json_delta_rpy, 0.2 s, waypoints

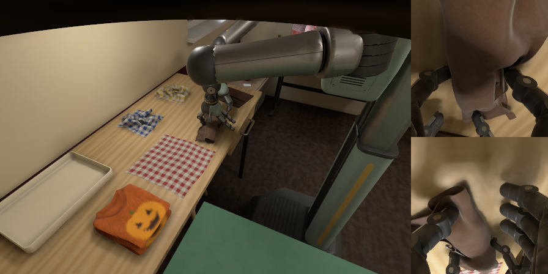R 510 -71 807, -22 25 -94, -97 -11 20, 45, tips 0 -32 145, 23 30 147, 0 30 147, -23 31 147. L 510 38 802, 6 -21 -98, 97 24 1, 57, tips 0 38 145, 23 -103 129, 0 -36 147, -23 -101 130. Base. Camera 173 842 1446, 32 -70 -64, -91 -42 1

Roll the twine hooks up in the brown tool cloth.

{"right": {"position": {"x": -0.2, "y": -0.5, "z": -1.7}, "rotation": {"roll": -0.1, "pitch": 0.3, "yaw": -0.1}, "grip": 0.38, "thumb": {"thumb_x": 0.0, "thumb_y": -3.2, "thumb_z": 0.1}, "index": {"index_x": 0.0, "index_y": 0.1, "index_z": 0.1}, "middle": {"middle_x": 0.0, "middle_y": -0.3, "middle_z": 0.3}, "ring": {"ring_x": 0.0, "ring_y": -0.5, "ring_z": 0.2}}, "left": {"position": {"x": 3.0, "y": -0.2, "z": 0.2}, "rotation": {"roll": 0.0, "pitch": -0.4, "yaw": -1.5}, "grip": 0.49, "thumb": {"thumb_x": 0.0, "thumb_y": 1.0, "thumb_z": 0.0}, "index": {"index_x": 0.0, "index_y": 0.0, "index_z": -0.4}, "middle": {"middle_x": 0.0, "middle_y": -2.0, "middle_z": 0.0}, "ring": {"ring_x": 0.0, "ring_y": -2.0, "ring_z": -2.0}}}
